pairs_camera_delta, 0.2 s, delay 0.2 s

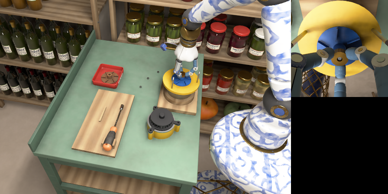R 154 -100 1093, -4 68 73, 67 -53 52, 19, tips 0 -17 146, 15 10 146, -15 10 146. Base. Camera 879, 3 -68 -73

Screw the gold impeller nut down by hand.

position x=+0 y=+0 z=+0 rotation rx=+0.2 ry=+1.0 rz=+0.9 grip=-15 thumb thumb_x=+0 thumb_y=+17 thumb_z=-8 index index_x=-22 index_y=-10 index_z=-13 middle middle_x=+19 middle_y=-21 middle_z=-16 | base forward=+0 left=+0 turn_left=+0.0
